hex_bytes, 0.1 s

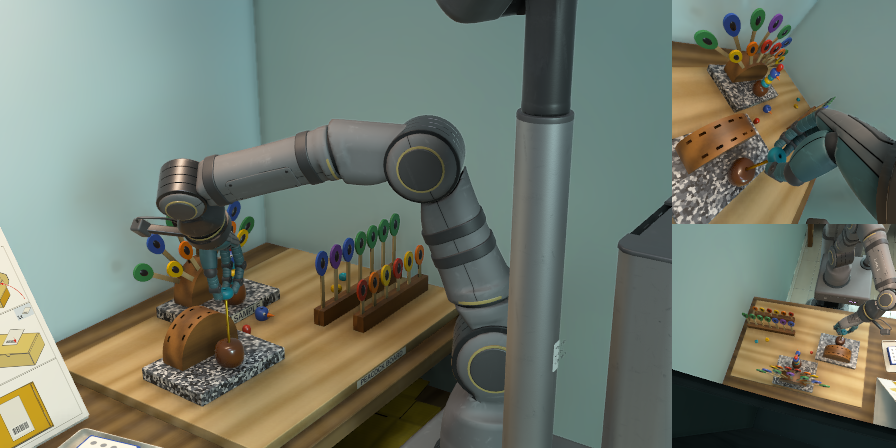R -176 556 1226, 0 100 0, 36 0 93, 19, tips 13 23 104, 17 55 106, 3 55 105. Base. Camera 717, -1 35 94, 100 2 0

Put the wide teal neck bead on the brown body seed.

8097FB808800800800F22800800800800800800800800800800800800
